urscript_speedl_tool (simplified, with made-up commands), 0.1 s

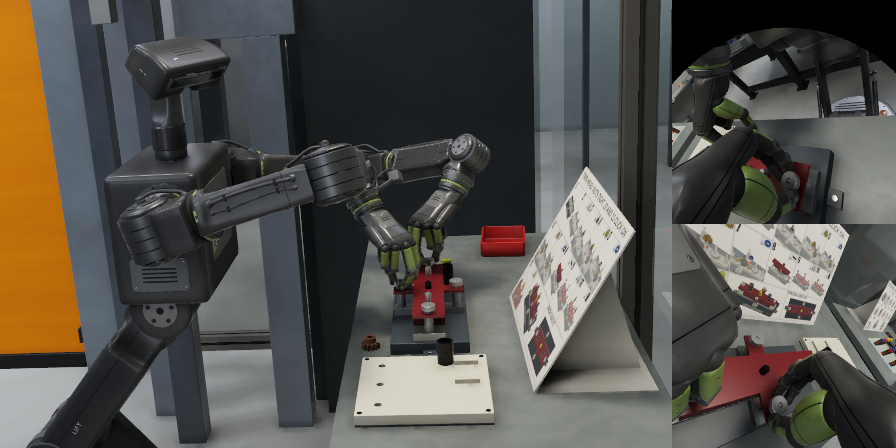R 77 613 1694, 1 100 1, 64 0 -77, 16, tips 15 31 125, 24 62 125, 6 62 125, -10 43 56, -22 42 51. L 143 612 1810, -1 100 0, 80 0 60, 15, tips 14 -32 124, 25 -63 126, 5 -61 125, -10 -42 56, -22 -42 51. Base. Camera 703, -2 28 96, 100 7 0

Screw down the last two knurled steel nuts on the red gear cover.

right: speedl(in_tool([0.000, 0.000, 0.000, 0.00, 0.00, 0.00]), a=5)
right: rq_move(253)
right: set_thumb([-0.012, -0.086, 0.026])
right: set_index([0.010, 0.047, 0.017])
right: set_middle([-0.002, 0.026, 0.012])
right: set_ring([0.000, 0.000, 0.000])
right: set_little([0.000, 0.000, 0.000])
left: speedl(in_tool([0.008, 0.006, -0.002, 0.01, 0.02, 0.03]), a=5)
left: rq_move(254)
left: set_thumb([-0.006, 0.075, 0.028])
left: set_index([0.006, -0.057, 0.027])
left: set_middle([0.009, -0.030, 0.014])
left: set_ring([0.000, 0.000, 0.000])
left: set_little([0.000, 0.000, 0.000])
set_base([0.000, 0.000, 0.00])
